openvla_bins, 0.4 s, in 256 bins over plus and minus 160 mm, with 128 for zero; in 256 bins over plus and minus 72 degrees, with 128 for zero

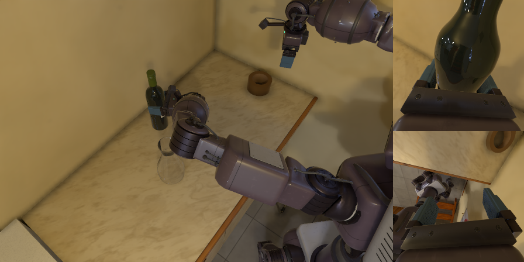R 316 -267 1027, 1 60 80, 24 -78 58, 94. L -171 -115 1190, -98 -6 17, 15 -79 60, 72. Camera 1063, -1 -60 -80

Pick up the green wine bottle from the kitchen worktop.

128 128 128 128 128 128 255 158 126 130 128 133 134 169
